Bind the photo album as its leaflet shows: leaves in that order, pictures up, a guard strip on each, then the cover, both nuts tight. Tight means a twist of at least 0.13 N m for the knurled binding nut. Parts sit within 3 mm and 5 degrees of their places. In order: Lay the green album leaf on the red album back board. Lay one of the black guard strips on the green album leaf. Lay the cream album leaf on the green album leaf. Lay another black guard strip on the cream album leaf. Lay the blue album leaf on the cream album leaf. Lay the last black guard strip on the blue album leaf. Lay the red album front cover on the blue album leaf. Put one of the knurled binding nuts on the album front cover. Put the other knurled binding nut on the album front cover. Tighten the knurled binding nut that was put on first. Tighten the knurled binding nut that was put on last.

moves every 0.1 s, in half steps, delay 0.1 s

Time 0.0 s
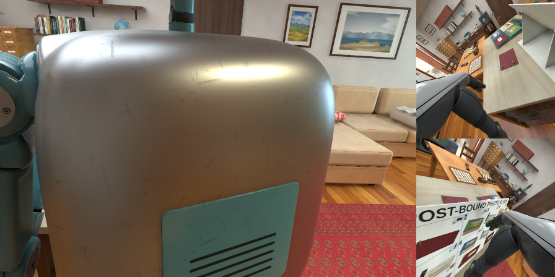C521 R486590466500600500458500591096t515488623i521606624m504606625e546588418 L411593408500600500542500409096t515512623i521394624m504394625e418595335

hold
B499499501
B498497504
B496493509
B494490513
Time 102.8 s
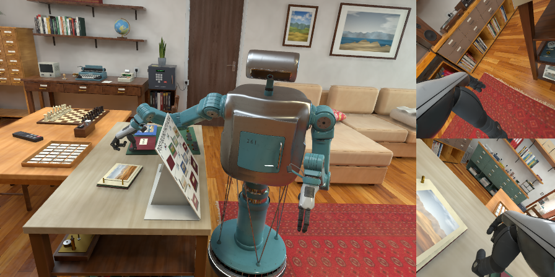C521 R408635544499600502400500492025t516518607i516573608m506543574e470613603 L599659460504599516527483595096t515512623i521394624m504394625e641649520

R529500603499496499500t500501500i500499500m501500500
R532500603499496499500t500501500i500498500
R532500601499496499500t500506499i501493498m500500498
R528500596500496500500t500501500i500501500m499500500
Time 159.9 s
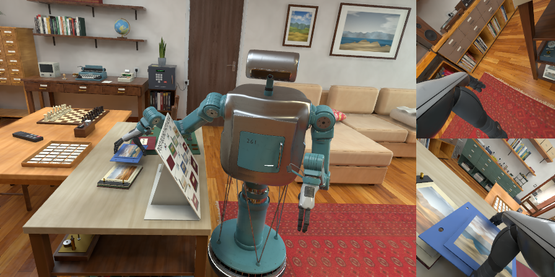C521 R415638538499600500400499504096t515477617i521618616m504616618e473622597 L600659460504599516527483595096t515512623i521394624m504394625e641649521

R502502395500506500500
R502502404500504500500
R503500427500504500500
R502500452
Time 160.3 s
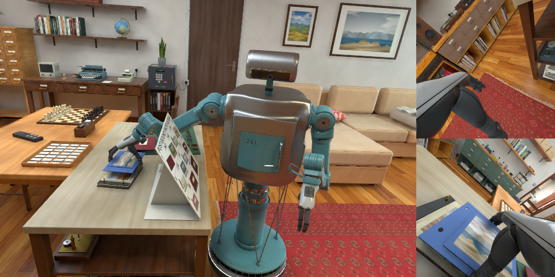C521 R415638517499600501400499509096t516477617i521618616m504616618e458618582 L600659460504599516527483595096t515512623i521394624m504394625e641649521

R501498475t499505502
hold
R500500497
hold
R500500500
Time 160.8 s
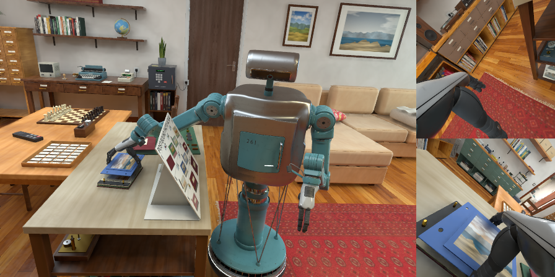C521 R415638512499600500400499509096t515477617i521618616m504617618e454617577 L600659460504599516527483595096t515512623i521394624m504394625e641649521

hold
hold
R501500489
R503502476
R501502469
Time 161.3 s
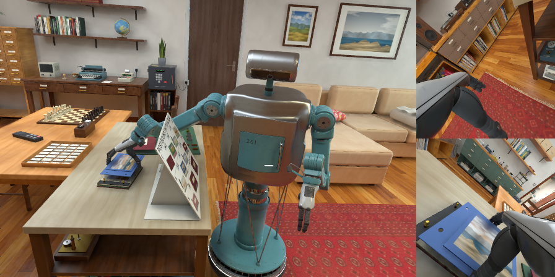C521 R415638511499600500400499509096t515477617i521618616m504617618e454617576 L600659460504599516527483595096t515512623i521394624m504394625e641649521

R501504469
R500506479
R496506487
R497504494
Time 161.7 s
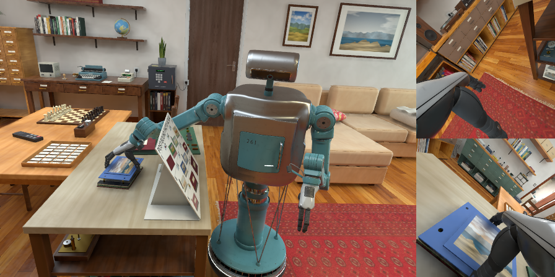C521 R415639505499600500400499509096t515477617i521618616m504617618e452616571 L600659460504599516527483595096t515512623i521394624m504394625e641649521

R499502499
hold
hold
Rt499504502i500492504
hold
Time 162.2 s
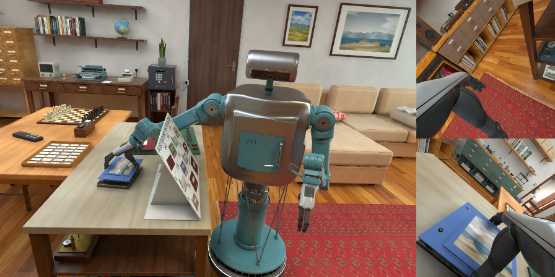C521 R415640505499600500400499509096t515477617i521618616m504617618e452616571 L600659460504599516527483595096t515512623i521394624m504394625e641649521

hold
hold
R496502498
R494502497500498500500
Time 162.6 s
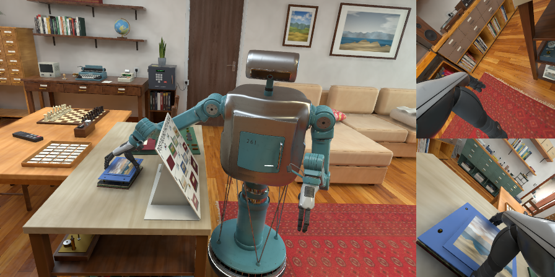C521 R415640505499600500400499509096t514477617i521617617m504616618e452616571 L600659460504599516527483595096t515512623i521394624m504394625e641649521

R494502497
R497504500t501505502i500493503m500498501
R497504500
R499504499
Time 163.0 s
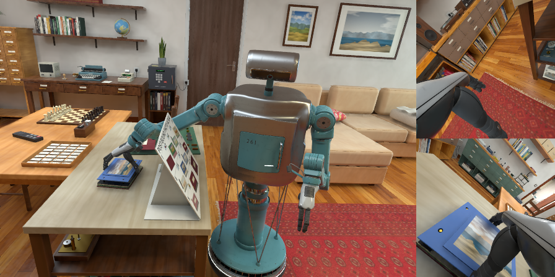C521 R414641504499600500400499508096t515477617i521617617m504616619e452616571 L600659460504599516527483595096t515512623i521394624m504394625e641649521

R501504499
R504504502
R504504502e500496506
R501502499
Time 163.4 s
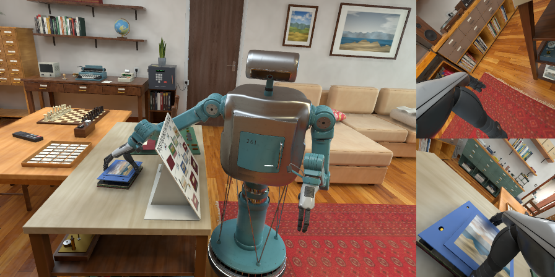C521 R414642504499600500400499509096t516477617i521617617m504616619e452616571 L600659460504599516527483595096t515512623i521394624m504394625e641649521

R499502496
hold
R499502499
R499500499
